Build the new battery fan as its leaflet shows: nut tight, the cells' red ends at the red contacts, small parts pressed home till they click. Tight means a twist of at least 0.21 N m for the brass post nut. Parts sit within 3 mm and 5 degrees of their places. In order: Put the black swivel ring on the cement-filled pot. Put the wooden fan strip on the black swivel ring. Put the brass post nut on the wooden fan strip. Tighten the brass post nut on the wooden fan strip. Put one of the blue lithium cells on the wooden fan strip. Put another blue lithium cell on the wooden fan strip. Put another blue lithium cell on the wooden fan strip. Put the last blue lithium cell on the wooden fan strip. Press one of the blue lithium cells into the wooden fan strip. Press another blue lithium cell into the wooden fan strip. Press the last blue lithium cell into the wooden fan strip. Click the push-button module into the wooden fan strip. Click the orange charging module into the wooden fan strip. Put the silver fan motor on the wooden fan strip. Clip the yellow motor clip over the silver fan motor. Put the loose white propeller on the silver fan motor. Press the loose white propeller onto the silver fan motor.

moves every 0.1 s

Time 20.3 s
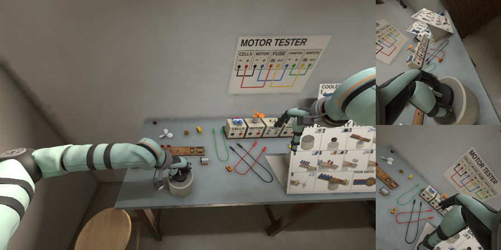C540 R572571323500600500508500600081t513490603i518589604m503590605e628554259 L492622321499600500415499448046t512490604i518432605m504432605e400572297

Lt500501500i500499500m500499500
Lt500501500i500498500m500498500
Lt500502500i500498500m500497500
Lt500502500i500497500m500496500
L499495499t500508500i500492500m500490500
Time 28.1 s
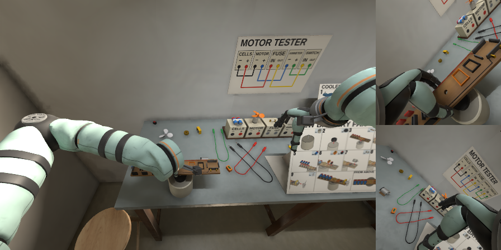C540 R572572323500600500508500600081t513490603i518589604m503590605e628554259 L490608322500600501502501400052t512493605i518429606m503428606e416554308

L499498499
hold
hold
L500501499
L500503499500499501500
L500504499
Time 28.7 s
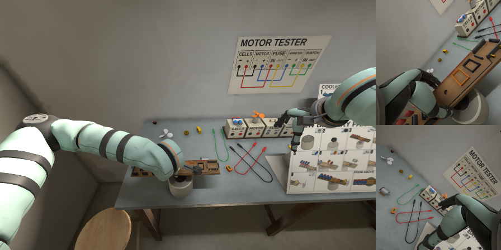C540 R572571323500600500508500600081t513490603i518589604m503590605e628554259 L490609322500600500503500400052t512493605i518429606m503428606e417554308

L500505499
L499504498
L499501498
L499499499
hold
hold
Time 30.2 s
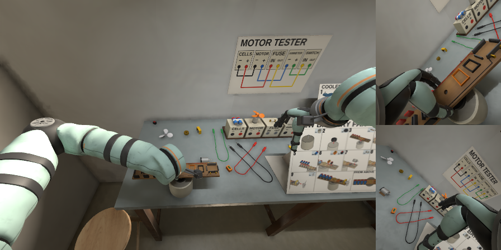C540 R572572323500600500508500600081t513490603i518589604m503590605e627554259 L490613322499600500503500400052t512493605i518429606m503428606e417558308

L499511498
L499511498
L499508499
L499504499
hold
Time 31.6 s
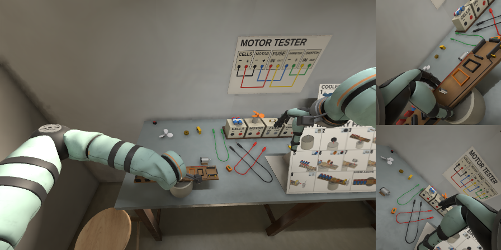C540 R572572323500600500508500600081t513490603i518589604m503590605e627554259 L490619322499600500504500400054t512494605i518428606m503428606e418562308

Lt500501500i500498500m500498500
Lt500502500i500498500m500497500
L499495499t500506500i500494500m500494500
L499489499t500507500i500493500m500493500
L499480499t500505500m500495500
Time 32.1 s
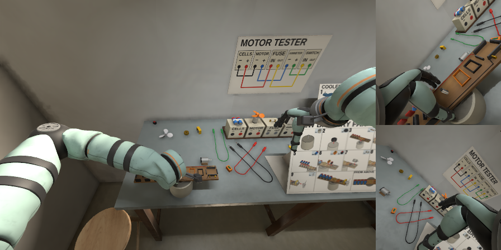C540 R572571323500600500508500600081t513490603i518589604m503590605e628554259 L490617322499600500504500400066t512501605i518422606m503422606e418561308

L498474502
L492475511
L484479522t501499500
L476486534500499500500
L469493544
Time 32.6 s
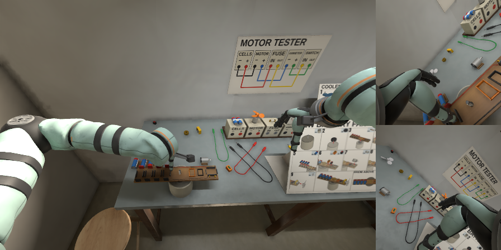C540 R572572323500600500508500600081t513490603i518589604m503590605e627554259 L483606332499600500505500400070t513502605i518420606m503419606e410554306

L466496549501499500500
L465497550
L466498549501499499500
L466500549
L465502550501499500500
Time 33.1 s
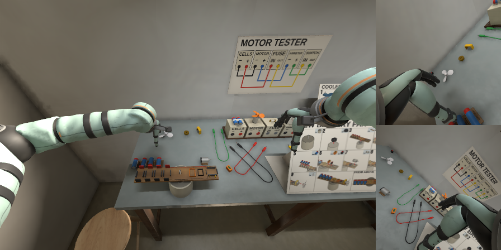C540 R572571323500600500508500600081t513490603i518589604m503590605e628554259 L465606360500600499506499400070t513502605i518420606m503419606e401556300

L466503549501498500500
L468503547
L470503544502499500500
L478503532
L486501519
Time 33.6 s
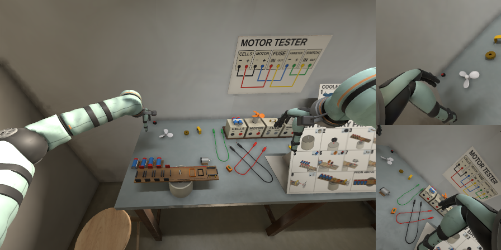C540 R572571323500600500508500600081t513490603i518589604m503590605e628553258 L450608383500600499508499400070t513502605i518419606m503419606e404560302

L493500509501499500500
hold
hold
hold
hold
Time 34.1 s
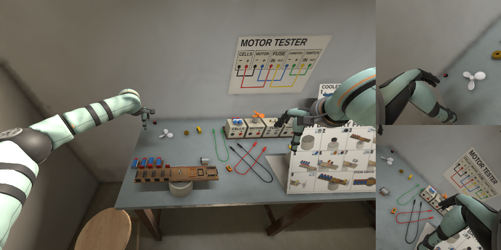C540 R572571323500600500508500600081t513490603i518589604m503590605e628553258 L447608387500600500509500400070t513502605i518419606m503419606e405560303

hold
B503496495
B509486482
B517473466
B523464455
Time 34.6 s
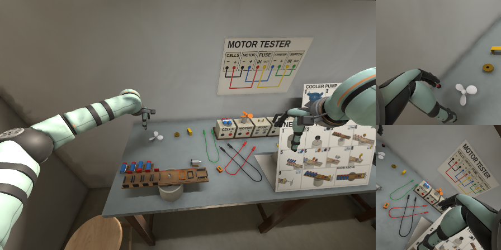C540 R574571323501600500508500600081t513490603i518589604m503590605e628554261 L449608388501600501509500400070t513502605i518419606m503419606e405560301

B524463453
B520469461
B512480476
hold
hold
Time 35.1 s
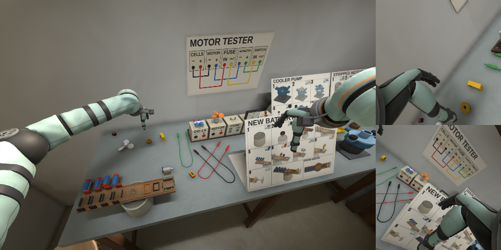C540 R571572322499600500508500600081t513490603i518589604m503590605e625553258 L445608386499600500509500400070t513502605i518419606m503419606e402560301

hold
hold
hold
hold
hold
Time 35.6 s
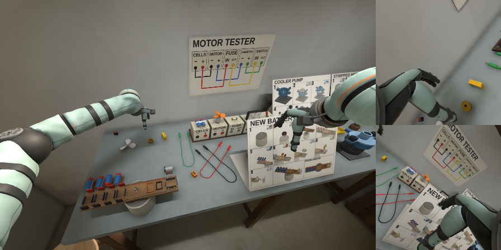C540 R572572323499600500508500600081t513490603i518589604m503590605e627554258 L447608387500600500509500400070t513502605i518419606m503419606e404560302

hold
hold
hold
hold
hold
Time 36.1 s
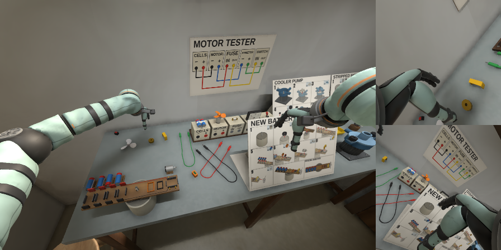C540 R572571323500600500508500600081t513490603i518589604m503590605e628554259 L447608387500600500509500400070t513502605i518419606m503419606e405560303

L501498499
hold
hold
hold
L500504499t500498500i499502500m500502500
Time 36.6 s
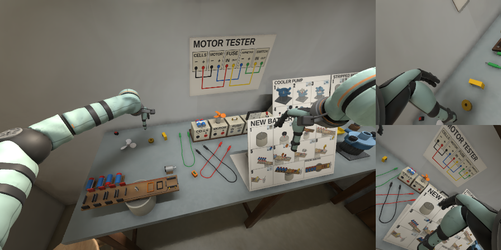C540 R572571323500600500508500600081t513490603i518589604m503590605e628554258 L447608387500600500509500400070t513502605i518419606m503419606e405560303

L500512499t500492500i499507500m500508500
L500522499t500489500i500511500m500511500
L500530500t500498500i500501500m500500499
L500534500t500489500i500506500m500503499
L500533499t500498500i500502500m500504500
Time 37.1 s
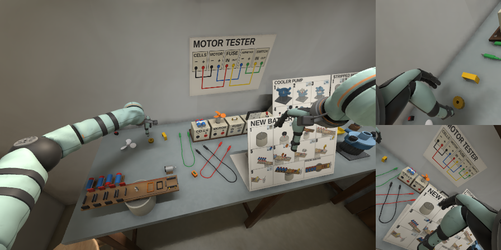C540 R572571323500600500508500600081t513490603i518589604m503590605e628554258 L447622387500600500509500400056t513494605i518426606m503425605e407567303

L500525499t500497499i500503499m500505500
L500515499t500500499m500501500
L500506499t500488498i500507499m500503499
Lt499500500i500502500m500501500
hold
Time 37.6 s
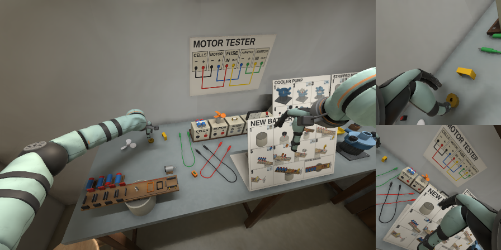C540 R572571323500600500508500600081t513490603i518589604m503590605e628553258 L448630387500600500509500400041t513486604i518433605m503431605e409572302

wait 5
Lt501500500
hold
hold
L500502499
L500507499
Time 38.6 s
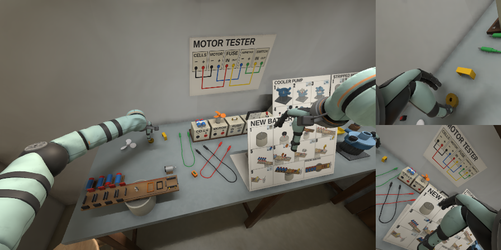C540 R572571323500600500508500600081t513490603i518589604m503590605e628553258 L448631388500600500509500400046t513490604i518432605m503431605e409572302

L500512499499501500500
L500515499
L500515499
L500513499
L500510498
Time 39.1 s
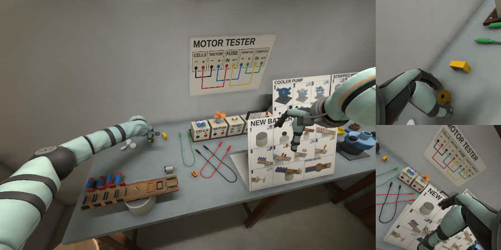C540 R572571323500600500508500600081t513490603i518589604m503590605e628554258 L448639388500600499508499400046t513490604i518432605m503431605e412576302

L500506498
hold
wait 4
L499499499t500494500i500506500m500505500
Lt500489500i500511500m500511500
L499499499t500488500i500512500m500512500
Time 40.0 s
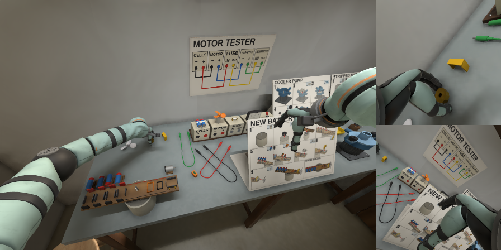C540 R572571323500600500508500600081t513490603i518589604m503590605e628554258 L447641387500600499508499400037t513486604i518437605m503435605e412577302

Lt500489500i500510500m500512500
Lt500501500i500499500m500505500
Lt500499499i500502499m500500499
L500499499t500493498i500505498m500501498
Lt501486497i500508498m500502498
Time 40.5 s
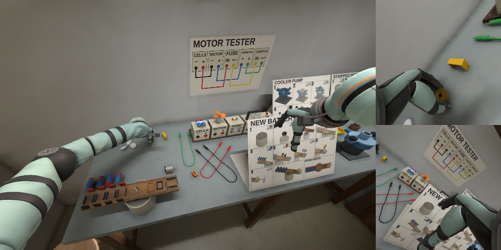C540 R572571323500600500508500600081t513490603i518589604m503590605e628554258 L447641388500600499508499400028t513482604i518442605m503442605e413577302

L500496499t501486497i500508498m500503499
L500493499t501489498i499507499
L500486499t501492498i499506499
L499479498
L499471498e494484502
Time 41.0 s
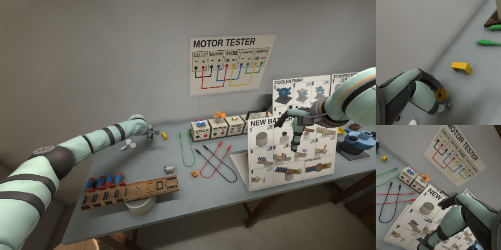C540 R572571323500600500508500600081t513490603i518589604m503590605e628553258 L447636388500600500508500400026t513480604i518442605m503442605e411575302

L500466499t501491498i500507498
L500463499t501489498i500508498m500504499
L500462499t501488497
L500462499
L500462498t501487497i499509498m501505499
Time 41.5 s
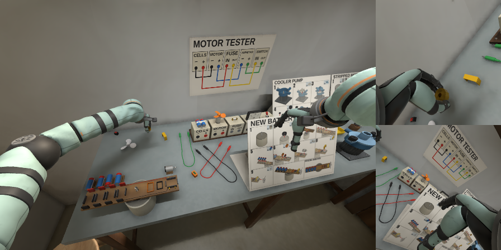C540 R572571323500600500508500600081t513490603i518589604m503590605e628554258 L448617388500600500508500400025t513480604i518443605m503442605e407565303

L502466492500498500500
L506472483500496500500
L511480469500493500500
L516488456500490500500e487487493
L518494448500488500500
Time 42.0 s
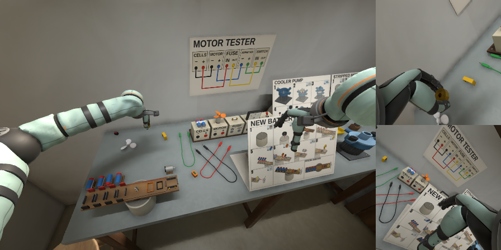C540 R572571323500600500508500600081t513490603i518589604m503590605e628554258 L451605378500600500516500401025t513480604i518443605m504442605e401557300

L520497445499487500500
L521500444499487500500
L520503444499487500500
L520504446498488500500
L519505450498488500500
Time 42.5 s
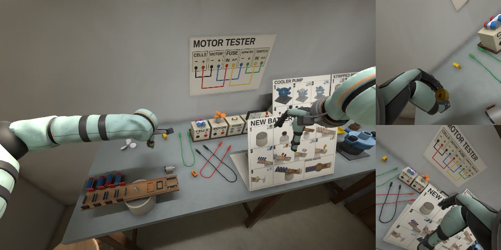C540 R572571323500600500508500600081t513490603i518589604m503590605e628553259 L463605345500600501541501409025t513480604i518443605m504442605e401552301

L514503462499491500500
L508501476499494501500
L503501488
L501500496
L500499498
